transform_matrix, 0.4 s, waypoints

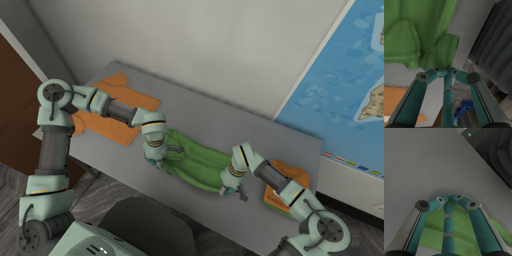R 424 -182 64, -26 0 -96, -14 99 4, 2, tips 0 -8 148, 9 5 148, -7 6 147. L 384 112 136, -16 0 -99, -65 -75 10, 2, tips 0 8 148, 7 -5 147, -8 -5 148. Base. Camera 160 -128 888, 49 21 -85, 43 -90 3
right matrix: -0.954 -0.143 -0.263 0.424 -0.148 0.989 0.001 -0.182 0.260 0.040 -0.965 0.064; gripper: 0.002; thumb: 0.000 -0.008 0.148; index: 0.009 0.005 0.148; middle: -0.007 0.006 0.147
left matrix: 0.745 -0.648 -0.157 0.384 -0.656 -0.754 0.001 0.112 -0.119 0.102 -0.988 0.136; gripper: 0.002; thumb: 0.000 0.008 0.148; index: 0.007 -0.005 0.147; middle: -0.008 -0.005 0.148
base: 0.000 0.000 0.000

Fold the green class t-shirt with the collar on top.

right matrix: -0.913 -0.136 -0.385 0.444 -0.147 0.989 -0.002 -0.183 0.381 0.055 -0.923 0.070; gripper: 0.030; thumb: 0.000 0.018 0.130; index: -0.022 -0.013 0.122; middle: 0.021 -0.012 0.123
left matrix: 0.734 -0.638 -0.232 0.430 -0.656 -0.755 0.000 0.113 -0.175 0.153 -0.973 0.148; gripper: 0.031; thumb: 0.000 -0.019 0.130; index: -0.022 0.012 0.122; middle: 0.023 0.013 0.121
